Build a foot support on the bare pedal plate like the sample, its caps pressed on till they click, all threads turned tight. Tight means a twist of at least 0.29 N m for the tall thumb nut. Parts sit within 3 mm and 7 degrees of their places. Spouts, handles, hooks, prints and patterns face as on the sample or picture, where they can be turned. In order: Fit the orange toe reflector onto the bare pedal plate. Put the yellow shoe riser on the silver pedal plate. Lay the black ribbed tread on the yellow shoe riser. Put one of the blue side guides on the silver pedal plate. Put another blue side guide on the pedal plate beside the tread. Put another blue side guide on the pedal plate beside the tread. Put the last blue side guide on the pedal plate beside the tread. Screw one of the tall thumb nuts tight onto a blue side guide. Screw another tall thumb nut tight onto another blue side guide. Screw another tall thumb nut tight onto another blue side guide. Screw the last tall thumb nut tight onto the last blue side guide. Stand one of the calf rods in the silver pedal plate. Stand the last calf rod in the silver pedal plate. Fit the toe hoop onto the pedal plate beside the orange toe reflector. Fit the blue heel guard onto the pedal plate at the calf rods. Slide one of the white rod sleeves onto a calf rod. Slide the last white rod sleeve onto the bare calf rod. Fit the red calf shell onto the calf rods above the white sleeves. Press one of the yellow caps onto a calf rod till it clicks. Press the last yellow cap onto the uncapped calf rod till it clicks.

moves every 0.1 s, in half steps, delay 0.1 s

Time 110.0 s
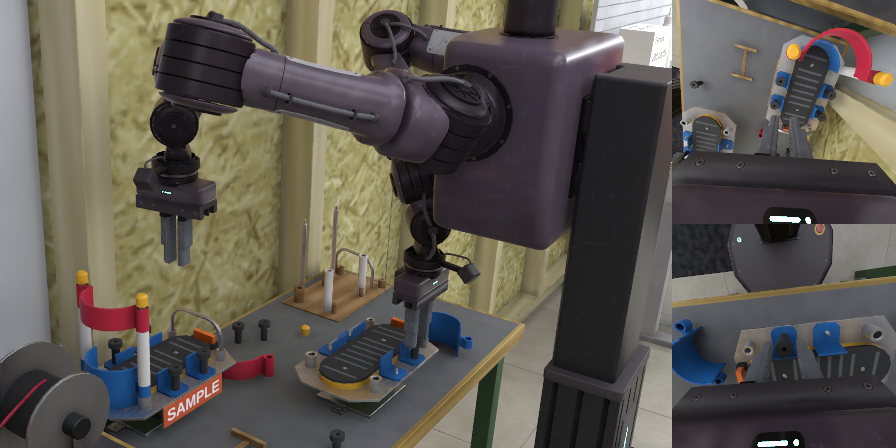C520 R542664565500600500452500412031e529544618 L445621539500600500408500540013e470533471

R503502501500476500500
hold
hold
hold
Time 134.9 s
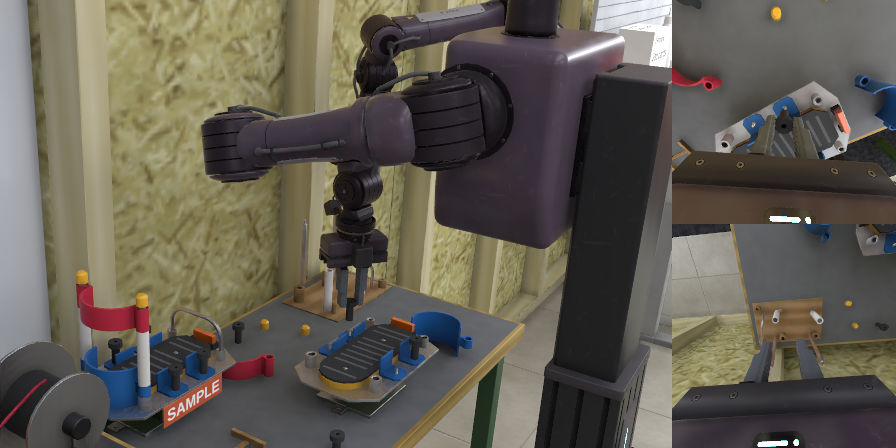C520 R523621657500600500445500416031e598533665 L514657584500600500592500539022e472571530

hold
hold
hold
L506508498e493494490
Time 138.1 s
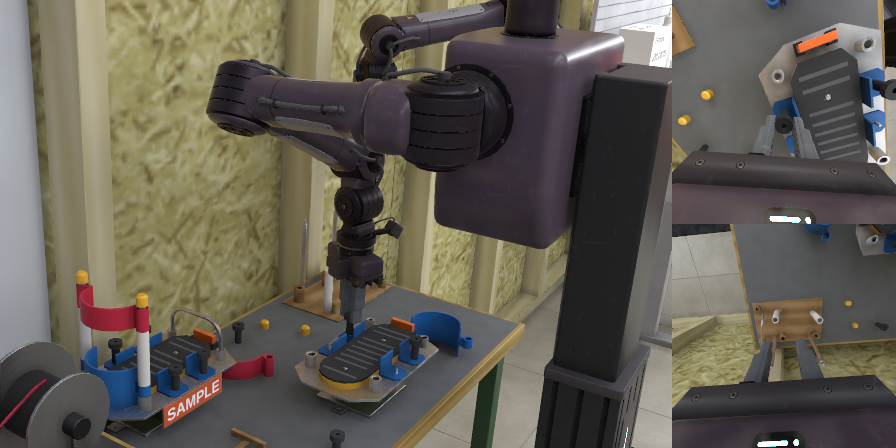C520 R523621657500600500445500416031e598533665 L514663584500600500544500410022e474556538

L504502500500612500500
L504502500500610500500
L504502500500612500500e511464510
L504502500500612500500
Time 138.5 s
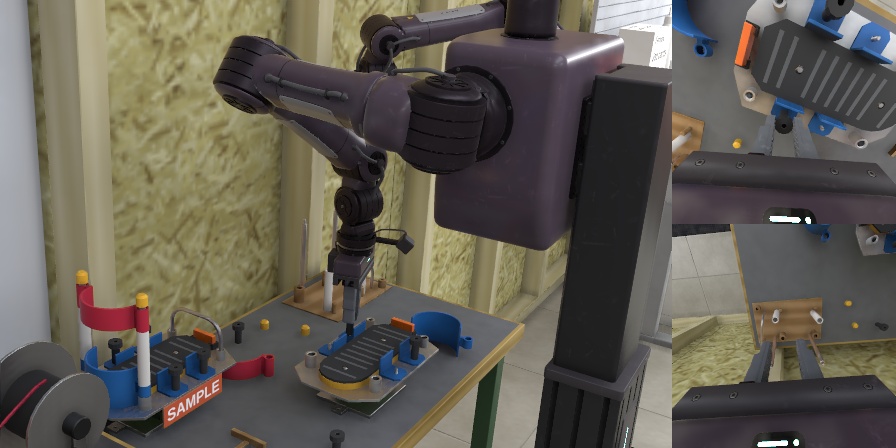C520 R523621657500600500445500416031e598534665 L514663583500600500461500408022e476548542

L504502500500612500500e506482504
L504502500500612500500e495500493
L504502500500612500500e495504493
L504502500500612500500e491508489
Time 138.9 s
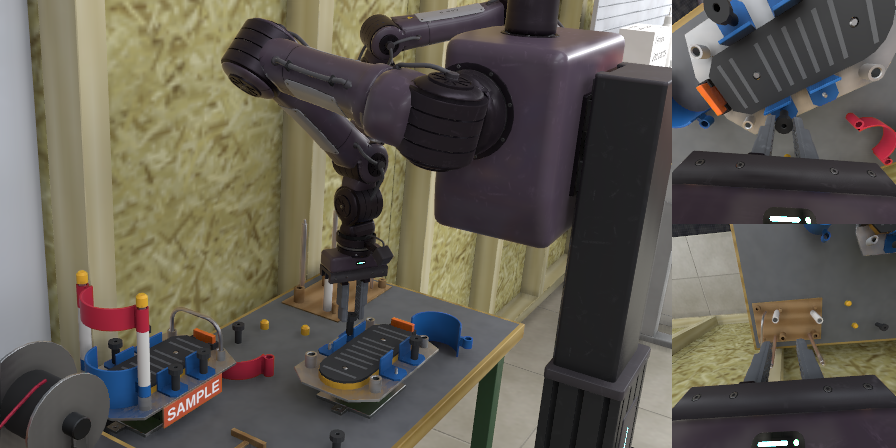C520 R523621657500600500445500416031e598533665 L514663583500600500405500468022e479543545

L504502500500612500500
L506502499500612500500
L506502499500612500500e512478508
L506502499500612500500e503494501
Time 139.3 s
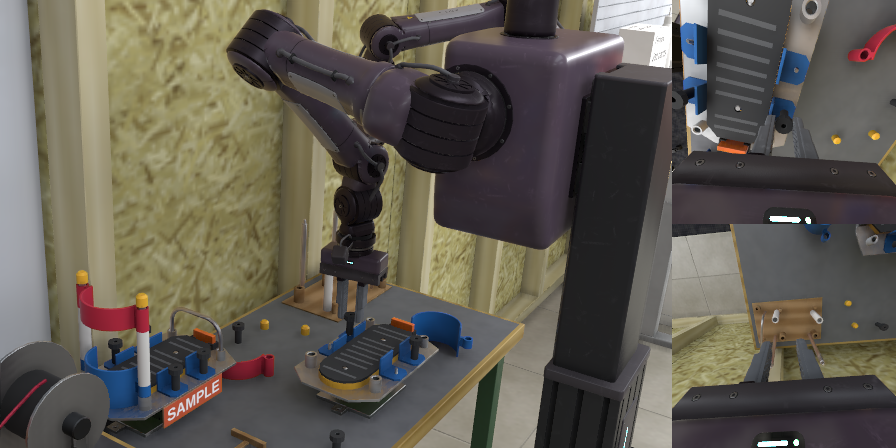C520 R523621657500600500445500416031e598534665 L514663583500600500414500551022e481540546

L506502499500612500500e492504492
L506502499500612500500e489506490
L506502499500612500500e496502495
L506502499500612500500
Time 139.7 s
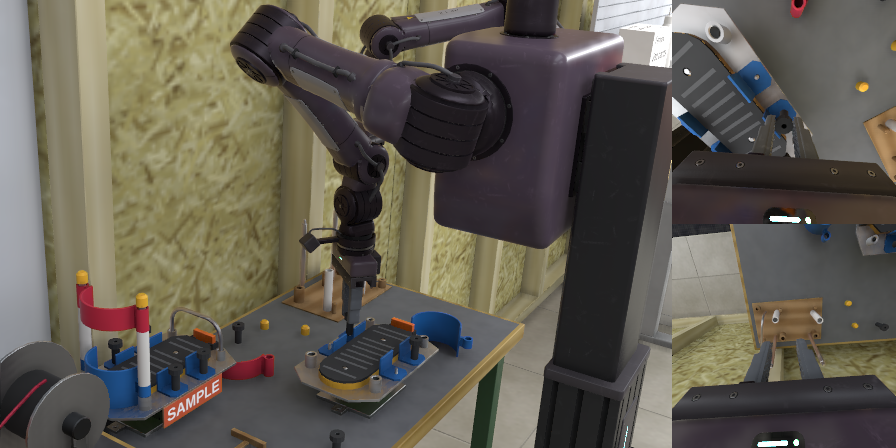C520 R523621657500600500445500416031e598534665 L514664583500600500481500598022e482538547

L506502499500604500500
L506502499500564500500
L506502499500522500500
hold
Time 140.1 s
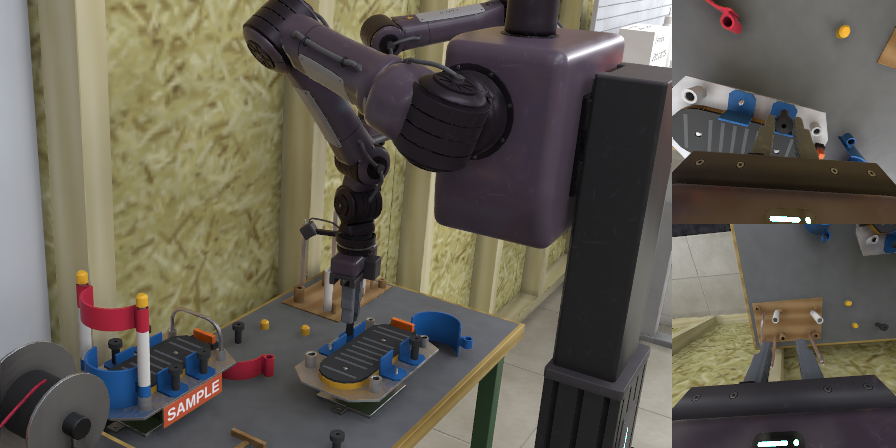C520 R523621657500600500445500416031e598533665 L514664583500600500540500592022e486534550

hold
L506502499500500500510
L506502499500500500509
hold
hold
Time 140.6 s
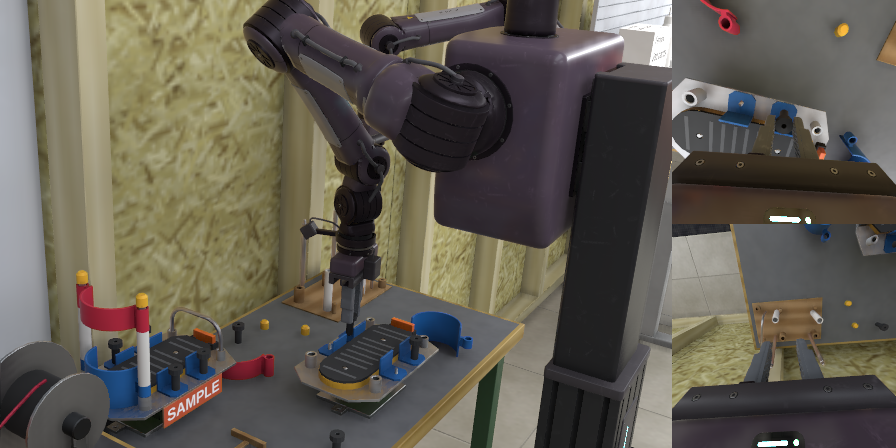C520 R523621657500600500445500416031e598533665 L514664583500600500541500591022e487534550

hold
hold
L503500501500472500500
L503498501500426500500
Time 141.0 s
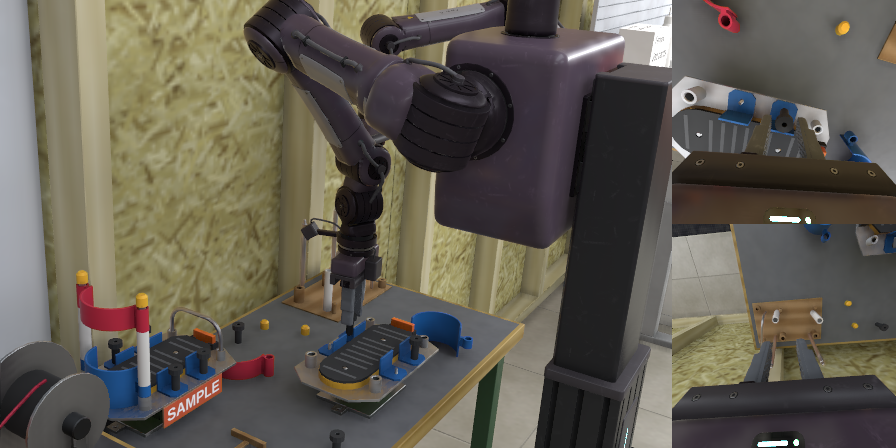C520 R523621657500600500445500416031e598533665 L514664583500600500541500591032e487534550

L503498501500394500500
L503500501500384500500
L503502501498384501500
L504502500498384501500
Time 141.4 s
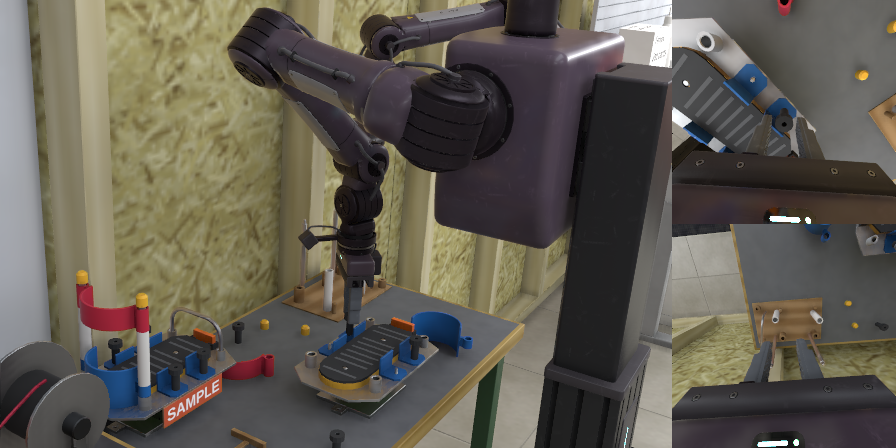C520 R523621657500600500445500416031e598533665 L514663583500600500473500596031e480541546

L504502500501384502500
L503502501501384502500
L502502499500382500500
Re466494497 L504500498500382500500e481534471
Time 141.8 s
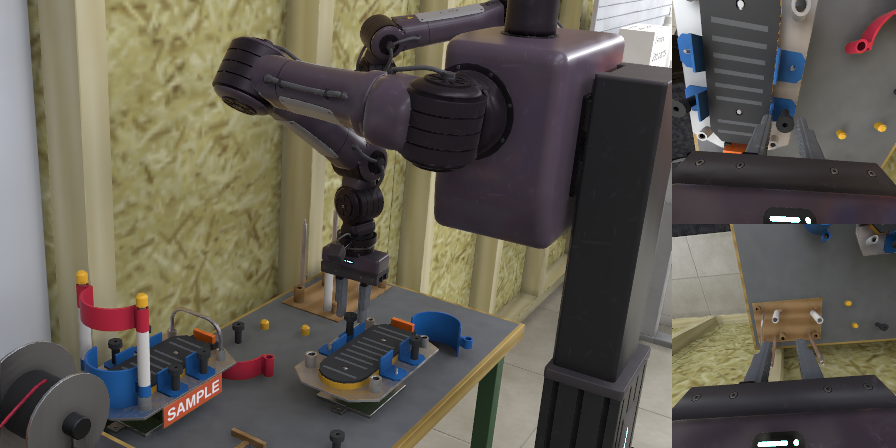C520 R523621657500600500445500416031e598533665 L514663584500600500408500540031e476550541

L504500500498384501500
L504502500498384501500
L503502501500384500500
L503502501500384500500
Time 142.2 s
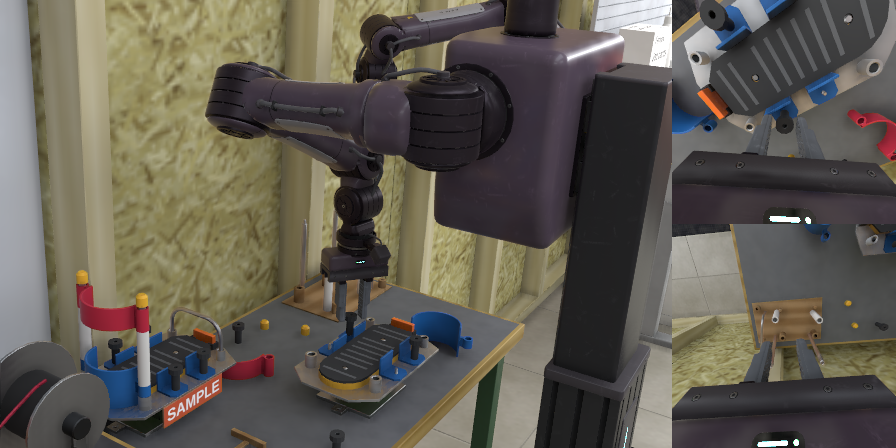C520 R523621657500600500445500416031e598533665 L514663583500600500411500454031e473558537

L503502501499384503500
L504502500499384503500e493530479
L504500500500384500500e492512482
L503500501500384500500e490502482
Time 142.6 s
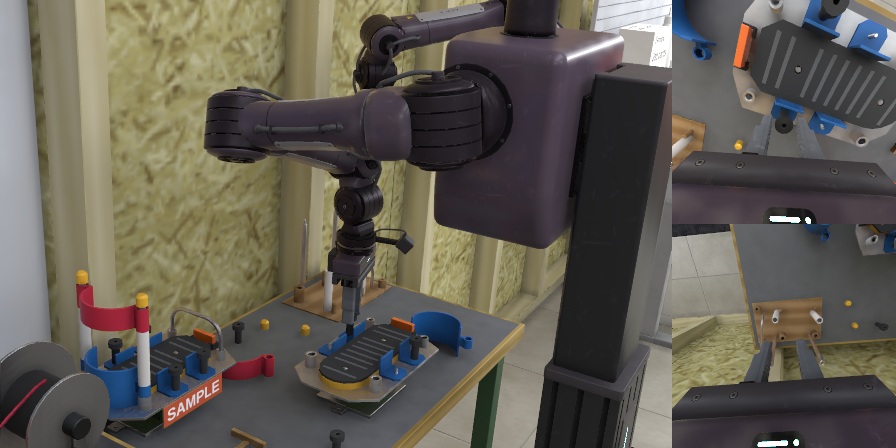C520 R523621657500600500445500416031e598533665 L514663583500600500479500402031e472566534

L504502500500384500500e492498486
L504502500500382500500e495502489
L504500500498382501500e495504489
L504502498498384501500e494506487
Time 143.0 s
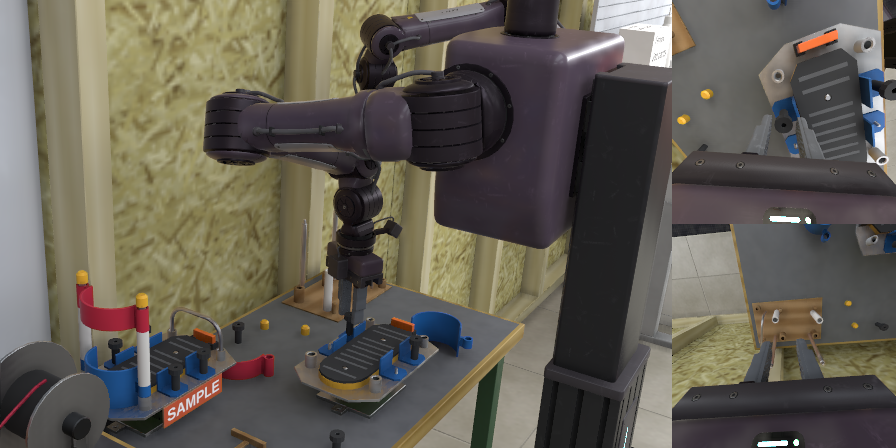C520 R523621657500600500445500416031e598533665 L514663584500600500563500422031e472566533

L504502500500384500500e492498486
L503500501500384500500e492498486
L503500501500384500500
L504502500498384501500
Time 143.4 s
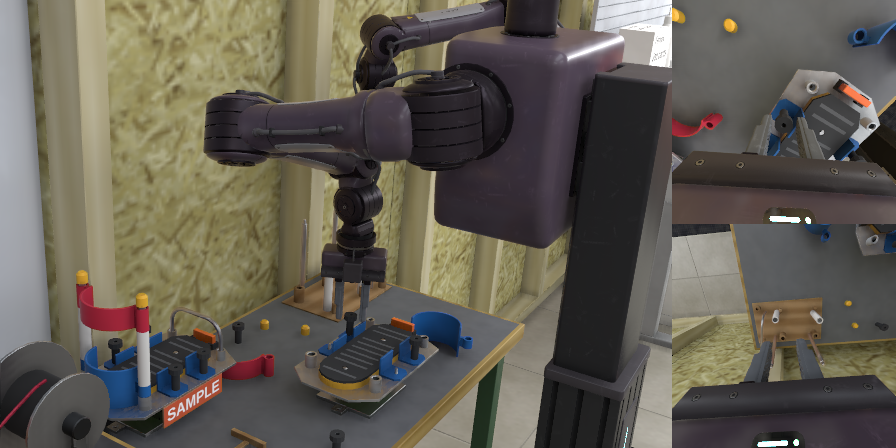C520 R523621657500600500445500416031e598533665 L514663583500600500600500499031e472566533

L504502498498410501469e494518481
L502502499501456502500
hold
L504500500
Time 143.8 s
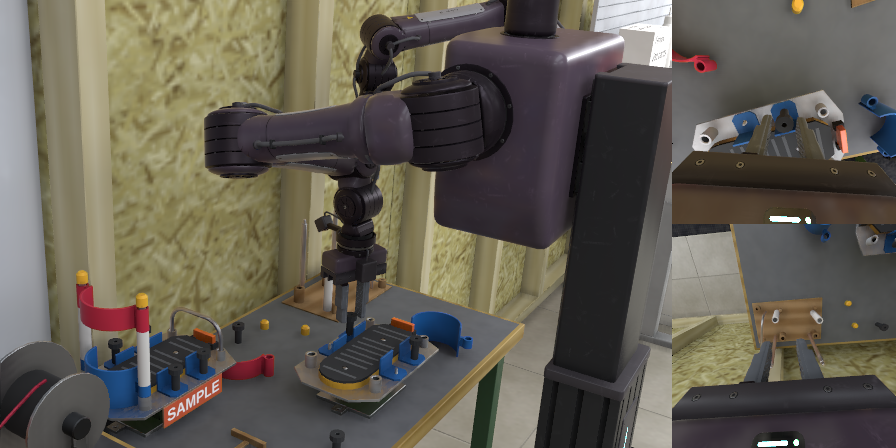C520 R523621657500600500445500416031e598533665 L514663583500600500581500559031e472570532

hold
hold
hold
hold
L504500500500550500500
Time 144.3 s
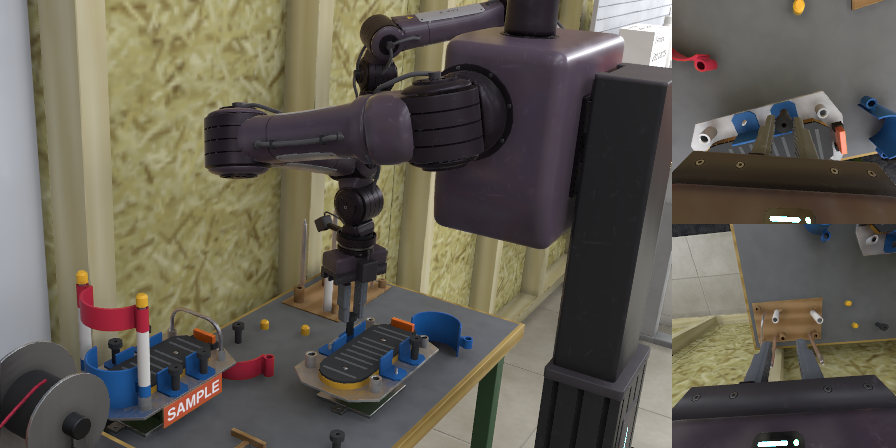C520 R523621657500600500445500416031e598533665 L514663583500600500581500559022e472570532

L504500500500598500500
L504500500498614501500
L504500500498616501500e495466504
L504500500500618500500
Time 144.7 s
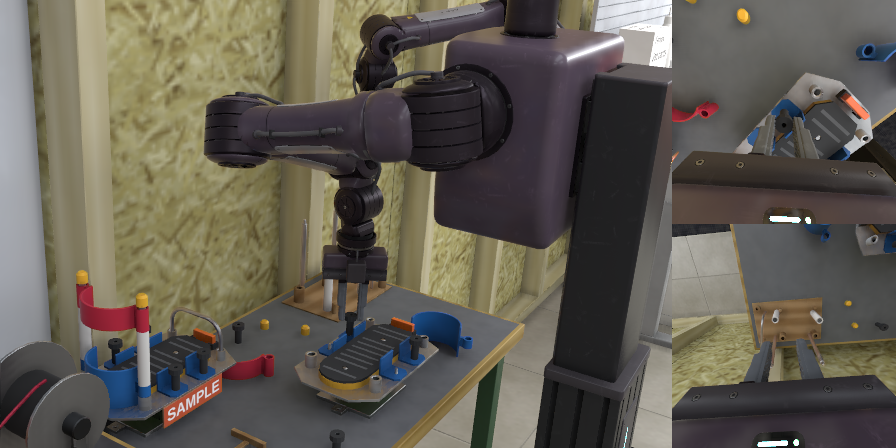C520 R523621657500600500445500416031e598533665 L514663583500600500600500494022e472567533

L504500500500616500500e497464503
L504500500498616501500
L504500500500618500500
Re466494497 L506500499500616500500e502462506
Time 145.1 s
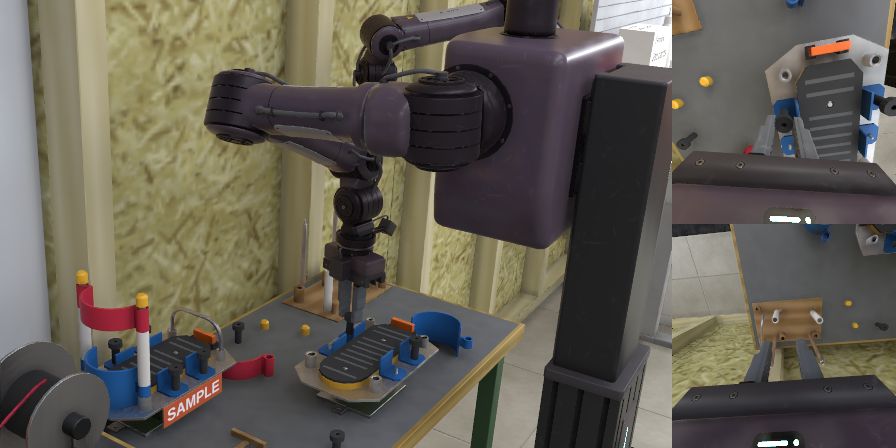C520 R523621657500600500445500416031e598533665 L514663583500600500558500419022e473559537

L506500499500616500500
L506500499500616500500
L506500499500616500500e508464509
L506500499500616500500
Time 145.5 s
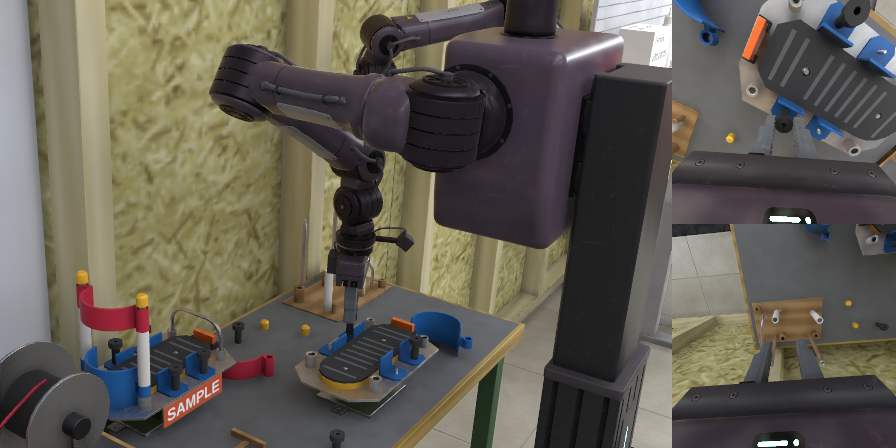C520 R523621657500600500445500416031e598533665 L514663584500600500463500407022e476548542

L506500499500618500500
L506500499500618500500e516462513
L506500499500616500500
L506500499500616500500e511472506
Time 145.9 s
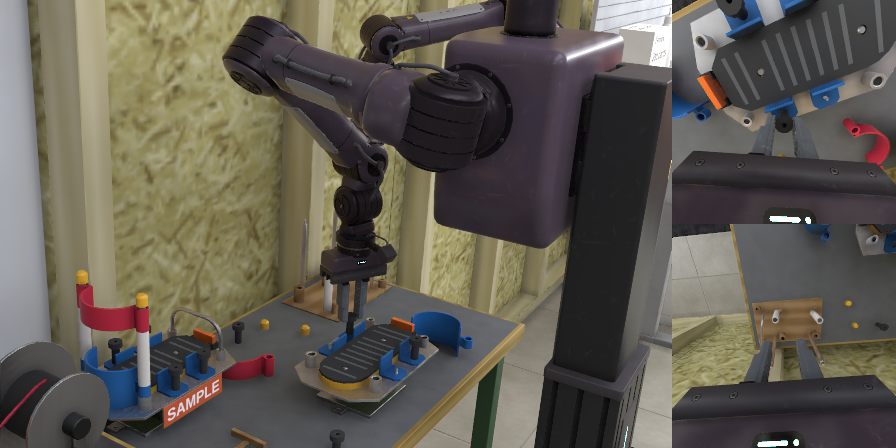C520 R523621657500600500445500416031e598533665 L514663584500600500408500460022e480542545

L506500499500616500500e505490502
L506500499500616500500e492502492
L506500499500616500500e489504490
L506500499500616500500e489506490
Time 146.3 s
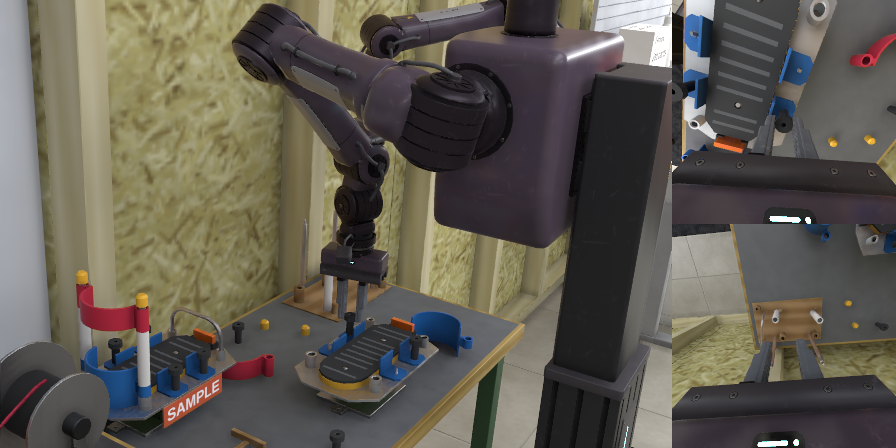C520 R523621657500600500445500416031e598533665 L514663584500600500411500545022e483538548

L506500499500616500500e492500491
L504500500500616500500e489506490
L504500500500618500500e489506490
L504500500500616500500e495498493
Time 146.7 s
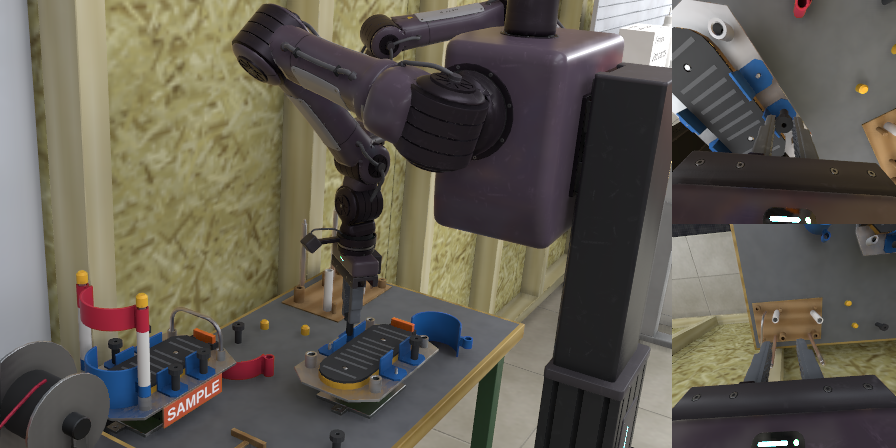C520 R523621657500600500445500416031e598533665 L514664583500600500490500599022e483538548

L504500500500608500500
L504500500500568500500
hold
hold
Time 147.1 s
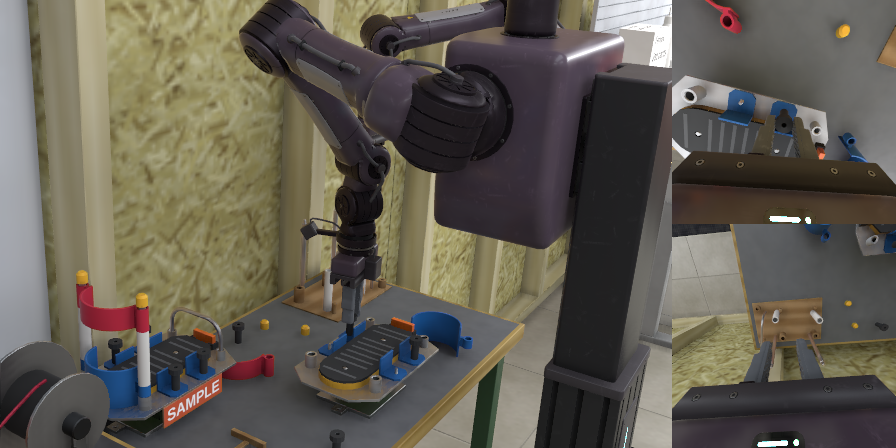C520 R523621657500600500445500416031e598533665 L514664583500600500541500591022e485535549

L504500500500500500500
hold
L504500500500500500510
L504500500500500500509
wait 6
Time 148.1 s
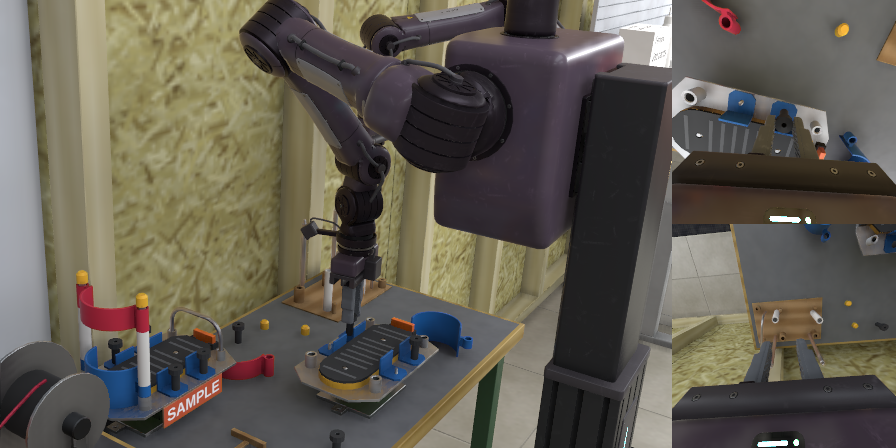C520 R523621657500600500445500416031e598533665 L514664583500600500541500591023e485535550

hold
hold
L503502501500492500500
L503502501500450500500
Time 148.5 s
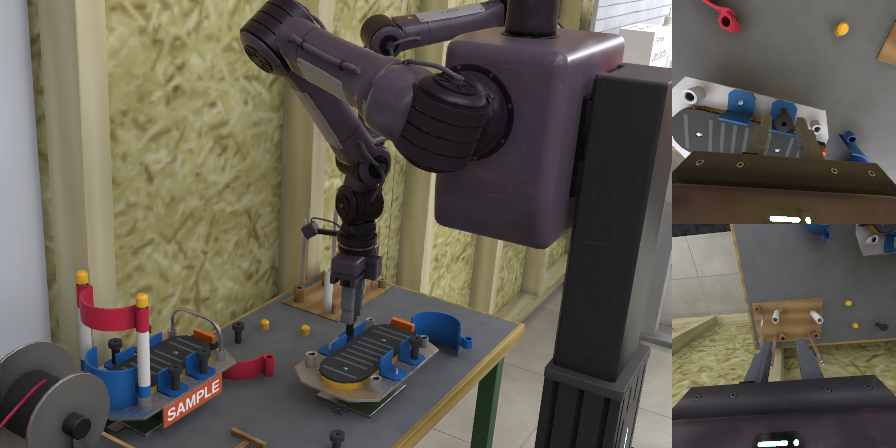C520 R523621657500600500445500416031e598533665 L514663583500600500540500591031e485535549

L503500501500406500500
L502500499500388500500
L504502498500384500500
L504502500498384501500
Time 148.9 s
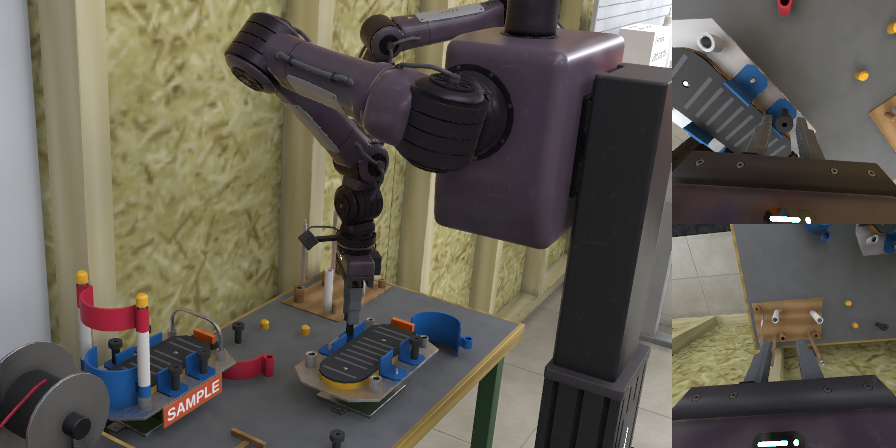C520 R523621657500600500445500416031e598533665 L514663583500600500473500596031e480541546

L503502503498384501500
L503502501501382502500
L504502500501384502500
L504500500500384500500e482534473
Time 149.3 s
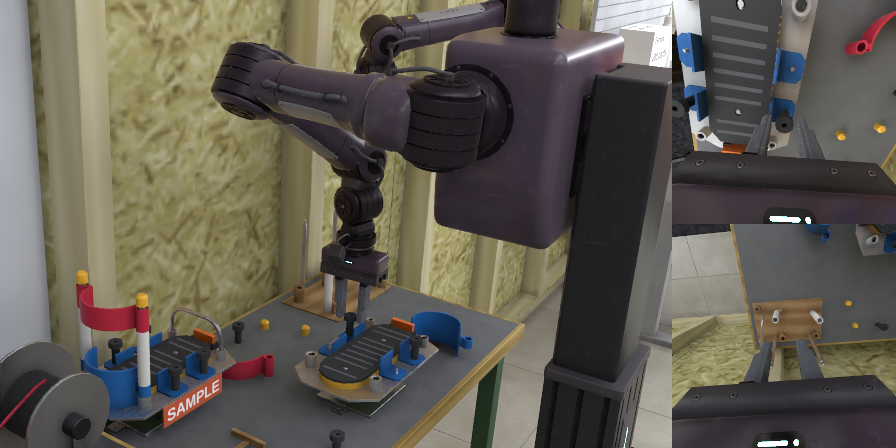C520 R523621657500600500445500416031e598533665 L514663583500600500408500539031e476550541

L503500501500384500500
L503502501500384500500
L502502499500384500500
L504500500498384501500
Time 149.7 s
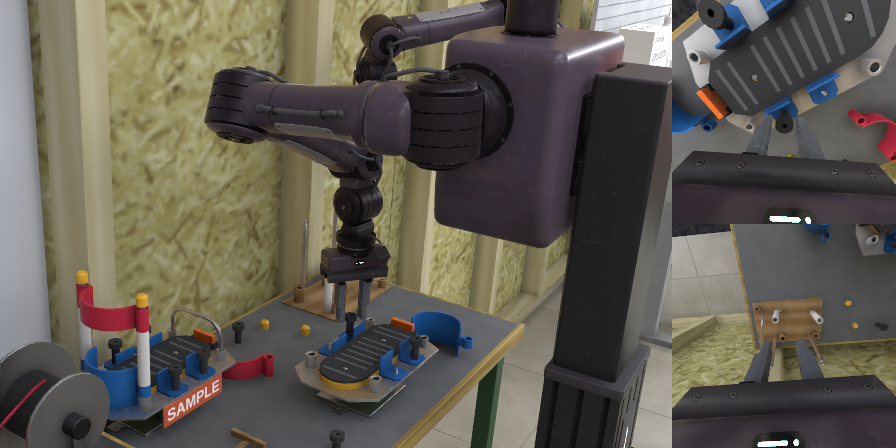C520 R523621657500600500445500416031e598533665 L514663583500600500411501454031e473558537

L504502500498384501500
L504502500501384502500e492530475
L503502501501384502500e493510483
L504500500500384500500e494504487
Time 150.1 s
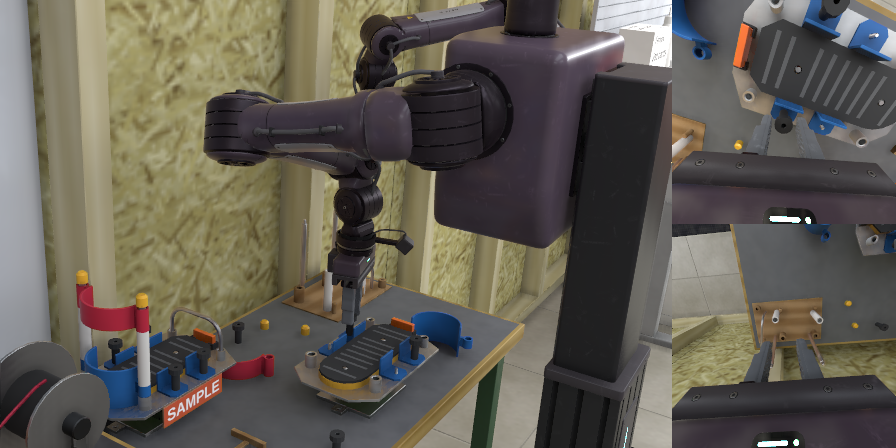C520 R523621657500600500445500416031e598533665 L514663583500600501479500402031e472566533

L504500500500382500500e493498488
L504502498498384501500e492502486
L503502501498384501500e493500488
L504502500500384500500e494504487
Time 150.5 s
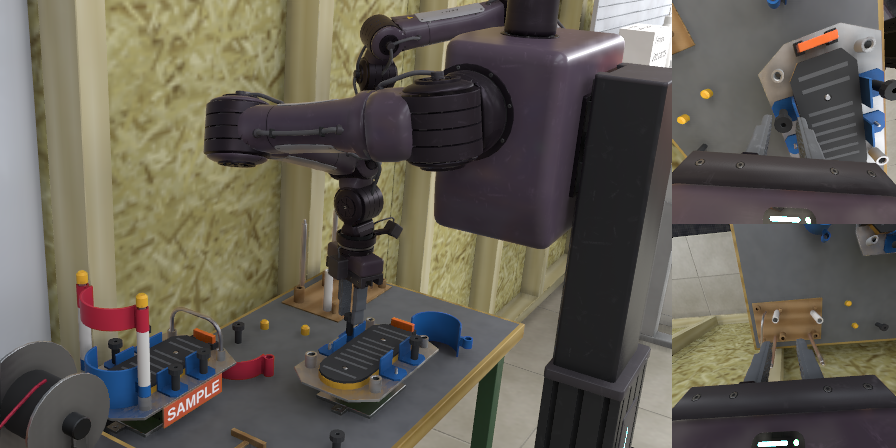C520 R523621657500600500445500416031e598533665 L514663583500600500563500422031e472566533

L504500500500384500500e493494490
L504500500500382500500e493498488
L503500501500384500500e492498486
L504502498500384500500e494506485
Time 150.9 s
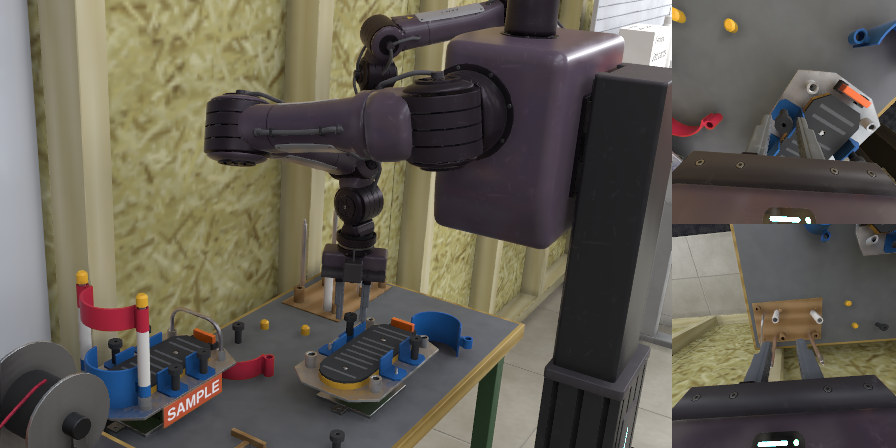C520 R523621657500600500445500416031e598533665 L514663583500600500600500500031e472566534

L504502500500392500469
L504502500500432500500
L503500501498476501500
hold
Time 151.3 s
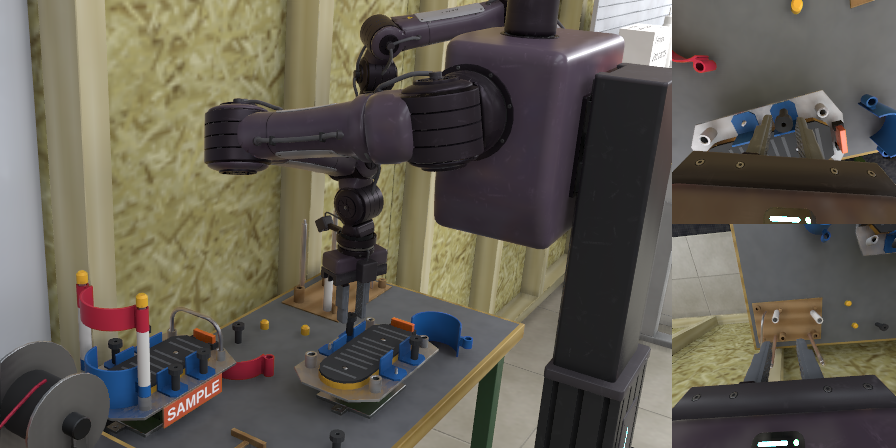C520 R523621657500600500445500416031e598533665 L514663583500600500581500559023e472569532

L503500501500500500500
hold
hold
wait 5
L501500502500550500500
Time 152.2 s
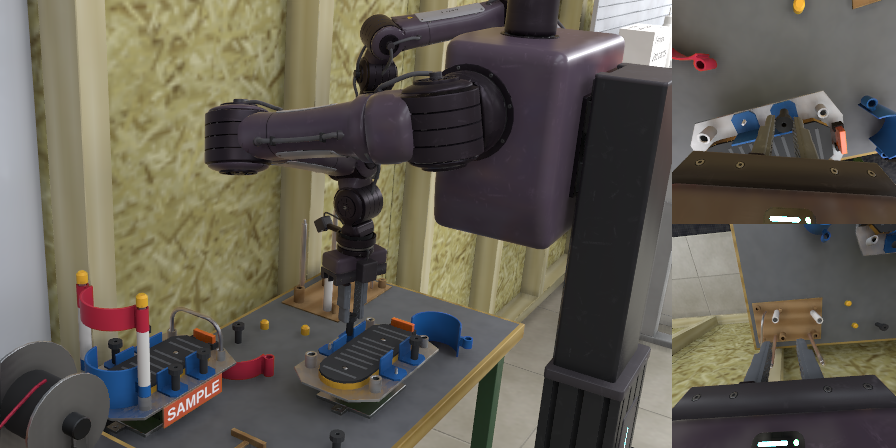C520 R523621657500600500445500416031e598533665 L514663583500600500581500559022e472569532

L501500502500598500500e494468501
L503500501500616500500
L503500503500618500500
L503500503500616500500e497466503
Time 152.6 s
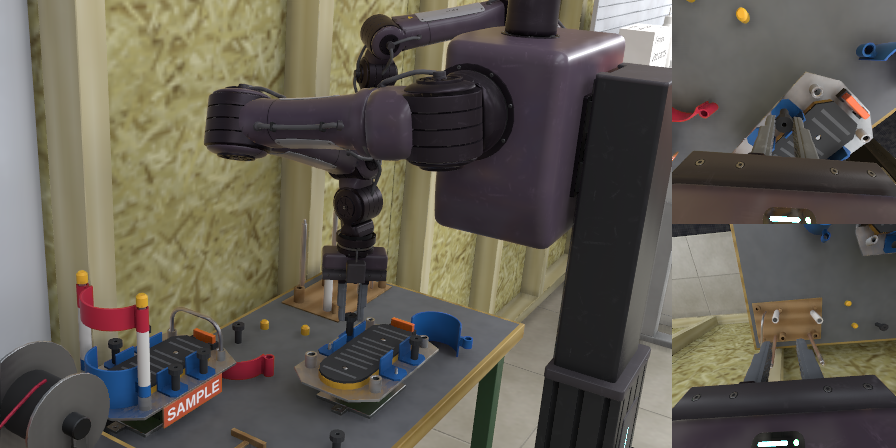C520 R523621657500600500445500416031e598533665 L514664583500600500600500493022e472564534

L503500503500616500500
L503500503500618500500e501460506
L505500502500618500500
L505500502500616500500e502462506
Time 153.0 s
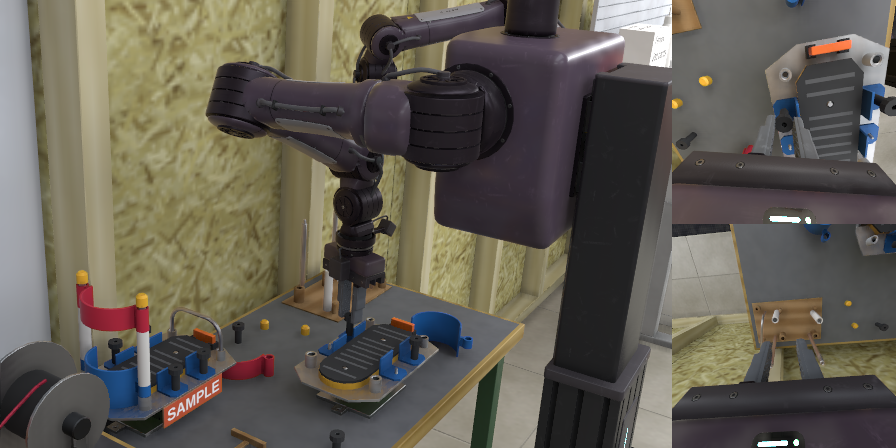C520 R523621657500600500445500416031e598533665 L514664583500600500558500418022e474556538

L505500502500616500500
L505500502500618500500e508460509
L506500499500616500500
L506500499500616500500
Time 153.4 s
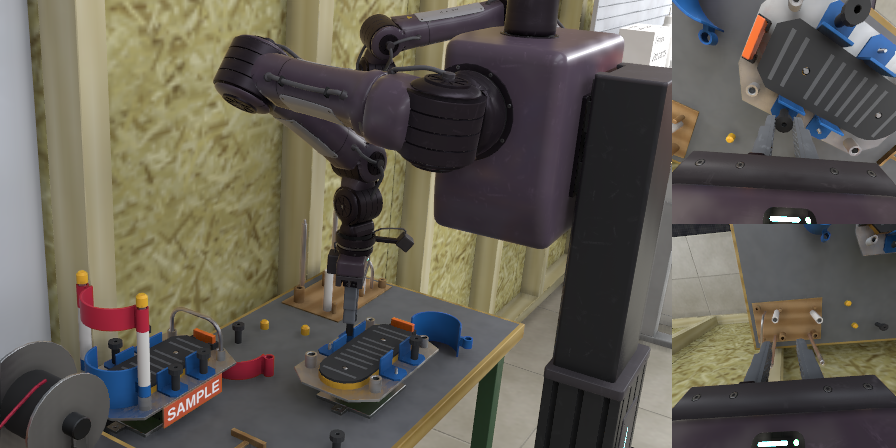C520 R523621657500600500445500416031e598533665 L514664584500600500473500404022e477548542

L506500499500616500500e502482499
L506500499500616500500
L506500499500616500500
L506500499500616500500e511476506
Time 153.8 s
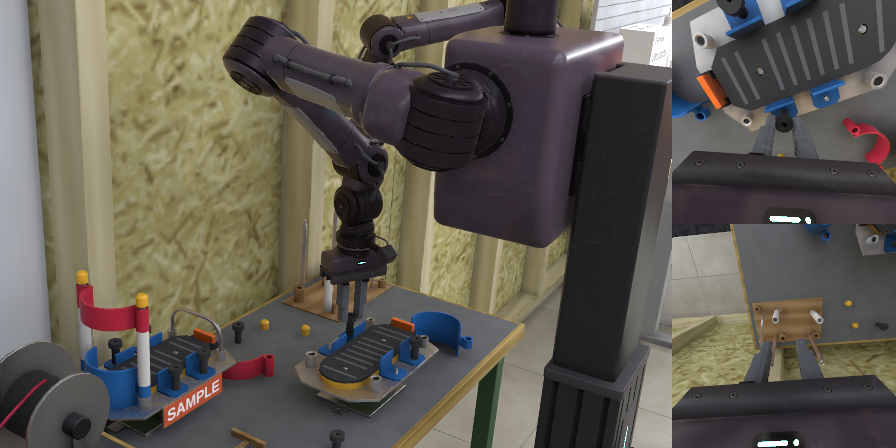C520 R523621657500600500445500416031e598533665 L514664584500600500405500470022e481540547

L504500498500616500500e501490497
L504500498500616500500e492502491
L504500498498618501500e492504492
L504500498498618501500e496502495
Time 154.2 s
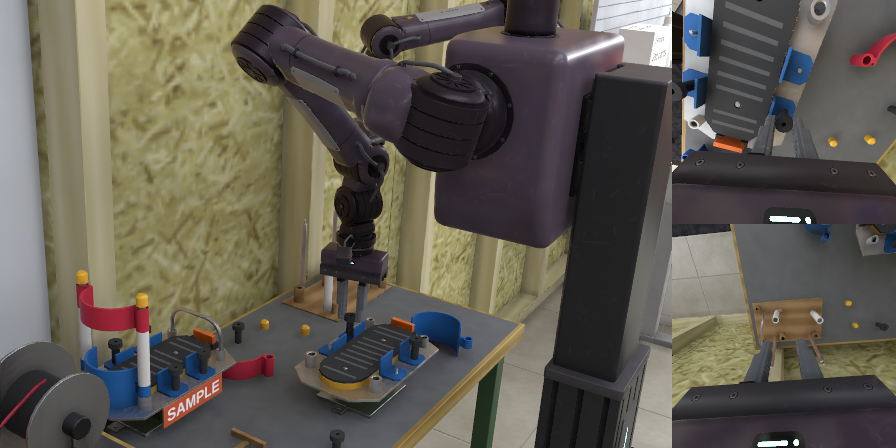C520 R523621657500600500445500416031e598533665 L514664584500600500411500545022e482538548

L504500498500616500500e492498491
L502500499500616500500e488504488
L502500499498616501500e489506490
L502500499500616500500e495498493
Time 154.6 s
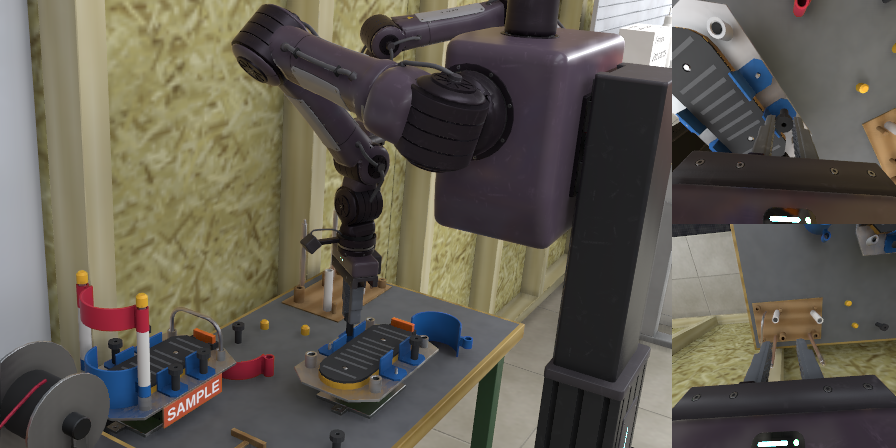C520 R523621657500600500445500416031e598533665 L514664584500600500479500598022e483538548

L503500501500608500500
L503500501500568500500
hold
hold
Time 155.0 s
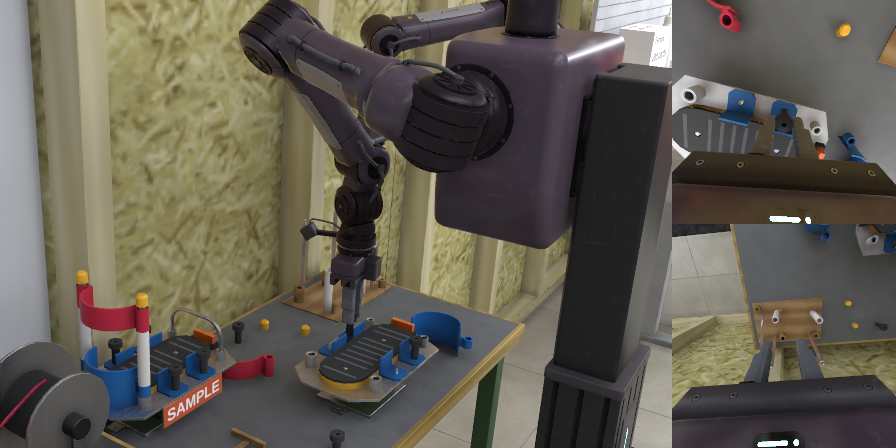C520 R523621657500600500445500416031e598533665 L514664583500600500541500591022e485536549

L503500501500500500500
hold
L503500501500500500510
L503500501500500500509
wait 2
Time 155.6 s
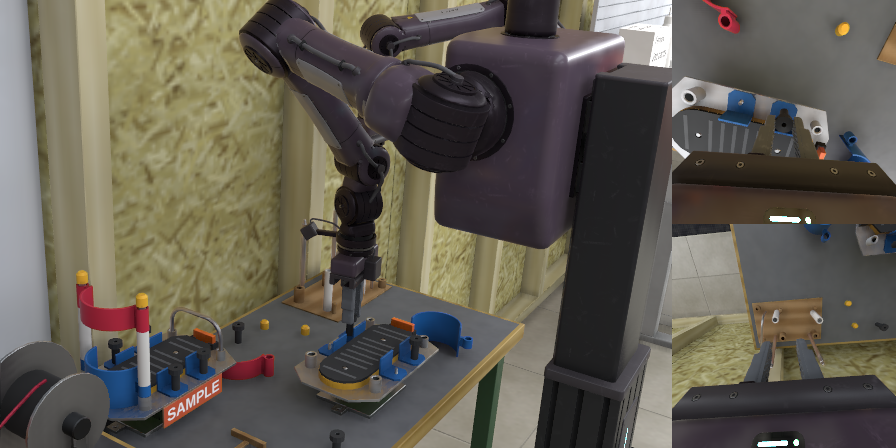C520 R523621657500600500445500416031e598533665 L514664583500600500541500591028e485536549

L504502500500492500500
L504502500500450500500
L504500500498406501500
L502500499498388501500
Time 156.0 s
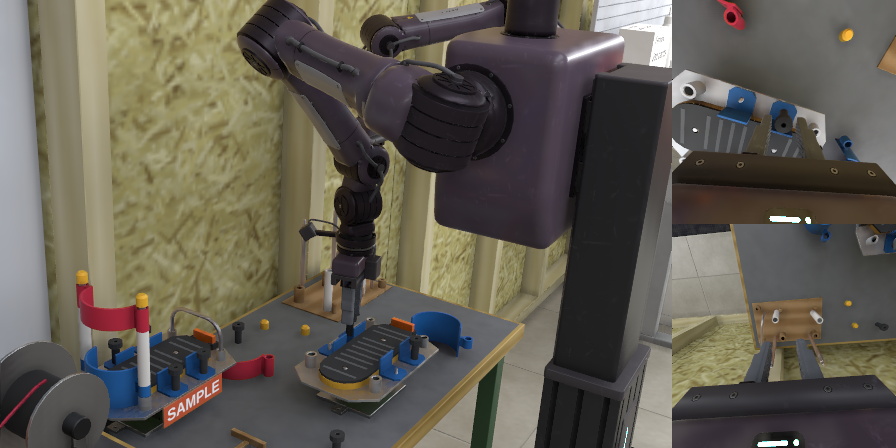C520 R523621657500600500445500416031e598533665 L514664584500600500526500597031e484537548

L502502499501384502500
L503502501501382502500
L505502502500384500500
L504502500500384500500
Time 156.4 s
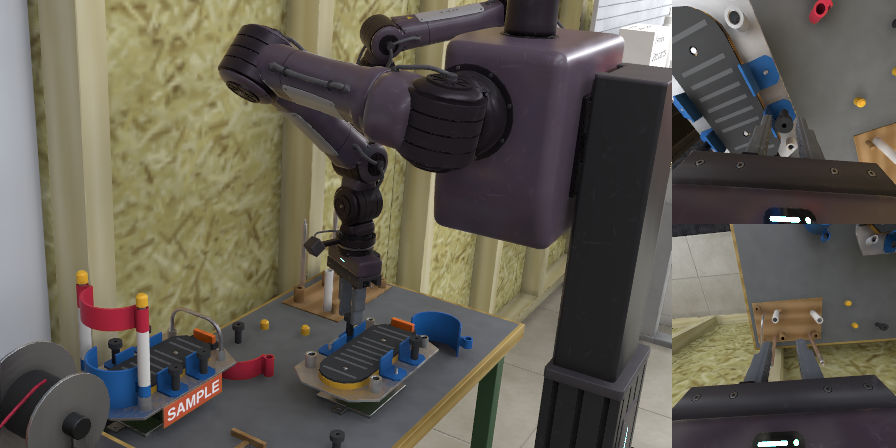C520 R523621657500600500445500416031e598533665 L514664584500600500434500575031e477548542

L504502500500384500500
L503500501500384500500
L503500501498384501500e484534474
L503502501498384501500
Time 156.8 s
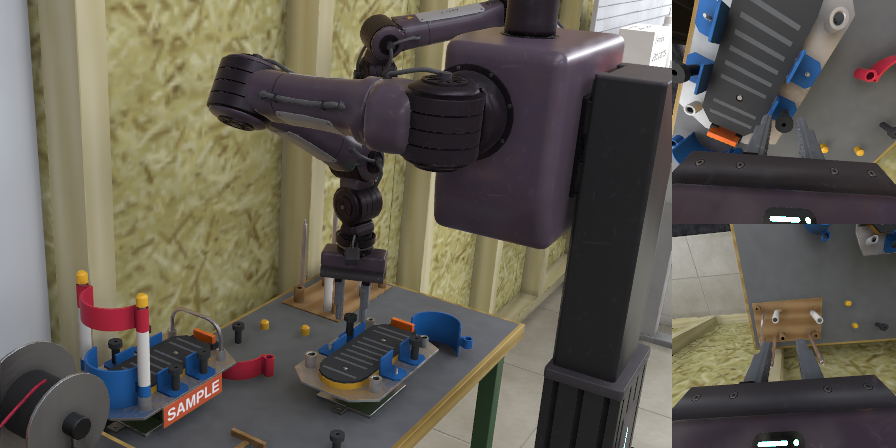C520 R523621657500600500445500416031e598533665 L514664584500600500400500508031e474555538

L503502501501384502500
L504502498501382502500
L504500500500384500500
L504502500500384500500e492528477
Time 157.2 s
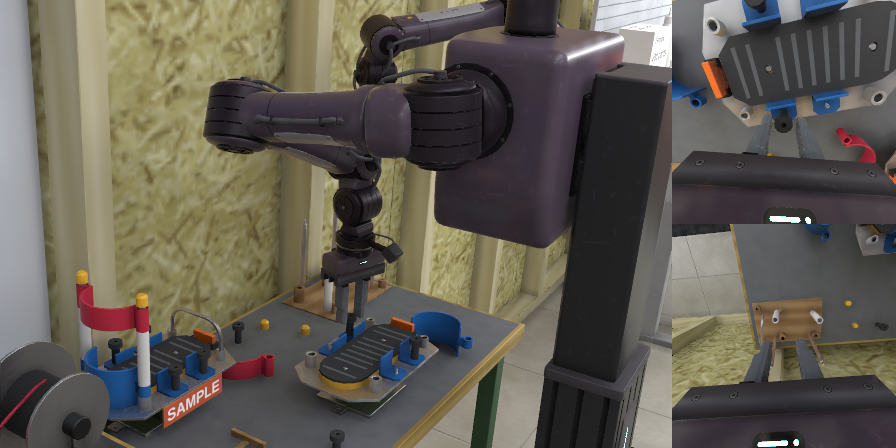C520 R523621657500600500445500416031e598533665 L514664583500600500431500427031e472563535

L503502501498384501500e494510485
L504500500498384501500e495506489
L504500500500384500500e492498486
L504502500500384500500e491500484
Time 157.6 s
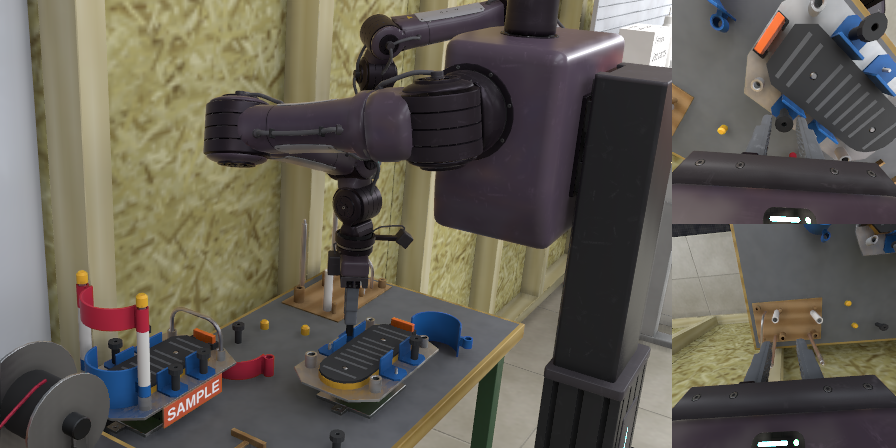C520 R523621657500600500445500416031e598533665 L514664584500600500523500403031e472566533

L503500501500382500500e495500489
L504502498498382501500e494506487
L504502500498384501500e494496492
L504502500500384500500e493498488
